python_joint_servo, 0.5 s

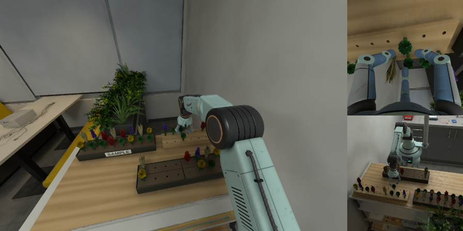R joints -2 35 68 -4 55 -47, 651 6 143, 23 -5 -97, 63 77 11, 49, tips 0 -33 146, 28 16 147, -28 16 147. Torso joints 270. Base. Camera 61 193 660, 83 -16 -54, -19 -98 0
arm.servo_j([-0.030, 0.615, 1.192, -0.073, 0.961, -0.813])
arm.gripper.move(0.049)
arm.move_thumb(0.000, -0.033, 0.146)
arm.move_index(0.028, 0.016, 0.147)
arm.move_middle(-0.028, 0.016, 0.147)
torso.move(0.270)
base.move(0.000, 0.000, 0.000)

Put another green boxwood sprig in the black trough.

arm.servo_j([-0.031, 0.621, 1.212, -0.076, 0.933, -0.801])
